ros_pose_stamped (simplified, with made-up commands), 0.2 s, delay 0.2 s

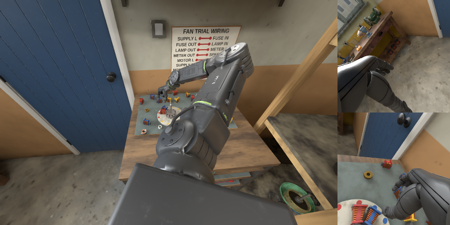R 273 -661 947, 6 14 -99, 88 -47 -1, 24, tips 12 14 104, 12 64 105, 5 36 62, -8 34 54, -18 33 48. L 504 262 1066, 0 0 -100, -100 0 0, 81, tips 13 10 103, 18 -89 104, 3 -90 105, -11 -90 102, -24 -88 86. Base. Head -75 43. Camera 72 -81 1406, 19 -71 -68, -97 -26 0
right_pose: {position: {x: 0.2728, y: -0.6614, z: 0.9468}, orientation: {x: -0.854, y: -0.515, z: -0.061, w: 0.043}}
right_gripper: {position: 0.0238}
right_thumb: {thumb_x: 0.0122, thumb_y: 0.0140, thumb_z: 0.1043}
right_index: {index_x: 0.0123, index_y: 0.0645, index_z: 0.1049}
right_middle: {middle_x: 0.0054, middle_y: 0.0362, middle_z: 0.0621}
right_ring: {ring_x: -0.0082, ring_y: 0.0341, ring_z: 0.0545}
right_little: {little_x: -0.0184, little_y: 0.0333, little_z: 0.0476}
left_pose: {position: {x: 0.5038, y: 0.2625, z: 1.0664}, orientation: {x: 0.707, y: -0.707, z: -0.001, w: 0.000}}
left_gripper: {position: 0.0806}
left_thumb: {thumb_x: 0.0126, thumb_y: 0.0103, thumb_z: 0.1033}
left_index: {index_x: 0.0178, index_y: -0.0890, index_z: 0.1043}
left_middle: {middle_x: 0.0033, middle_y: -0.0895, middle_z: 0.1053}
left_ring: {ring_x: -0.0106, ring_y: -0.0901, ring_z: 0.1021}
left_little: {little_x: -0.0237, little_y: -0.0879, little_z: 0.0858}
base: {forward: 0.0000, left: 0.0000, turn_left: 0.000}
head: {pan: -1.310, tilt: 0.751}

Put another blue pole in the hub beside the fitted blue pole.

right_pose: {position: {x: 0.3475, y: -0.7289, z: 0.9558}, orientation: {x: -0.831, y: -0.553, z: 0.057, w: -0.035}}
right_gripper: {position: 0.0243}
right_thumb: {thumb_x: 0.0123, thumb_y: 0.0135, thumb_z: 0.1043}
right_index: {index_x: 0.0120, index_y: 0.0646, index_z: 0.1049}
right_middle: {middle_x: 0.0054, middle_y: 0.0364, middle_z: 0.0618}
right_ring: {ring_x: -0.0083, ring_y: 0.0342, ring_z: 0.0549}
right_little: {little_x: -0.0179, little_y: 0.0333, little_z: 0.0489}
left_pose: {position: {x: 0.5043, y: 0.2623, z: 1.0662}, orientation: {x: 0.707, y: -0.707, z: 0.000, w: 0.000}}
head: {pan: -1.308, tilt: 0.751}
